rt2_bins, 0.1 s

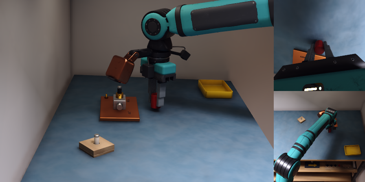R 766 -486 832, 0 0 -100, -49 87 0, 29. Camera 950 759 1278, -10 -94 -32, -100 9 4

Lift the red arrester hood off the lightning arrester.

0 128 128 128 128 128 128 255
